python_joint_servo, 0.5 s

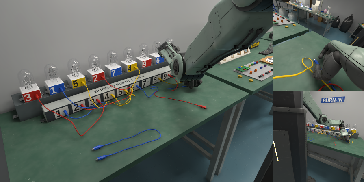R joints 60 40 48 -40 -103 140, 243 -603 12, -11 -33 -94, -96 30 1, 15, tips 22 32 128, 23 80 130, 7 52 89, -13 49 79. Torso joints 645. Base. Camera 146 427 554, 33 -79 -51, -92 -39 0
arm.servo_j([1.052, 0.690, 0.841, -0.691, -1.795, 2.444])
arm.gripper.move(0.015)
arm.move_thumb(0.022, 0.032, 0.128)
arm.move_index(0.023, 0.080, 0.130)
arm.move_middle(0.007, 0.052, 0.089)
arm.move_ring(-0.013, 0.049, 0.079)
torso.move(0.645)
base.move(0.000, 0.000, 0.000)

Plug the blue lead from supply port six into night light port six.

arm.servo_j([1.057, 0.725, 0.727, -0.677, -1.729, 2.496])
arm.gripper.move(0.016)
arm.move_thumb(0.022, 0.032, 0.129)
arm.move_index(0.023, 0.080, 0.131)
arm.move_middle(0.008, 0.053, 0.090)
arm.move_ring(-0.013, 0.048, 0.080)
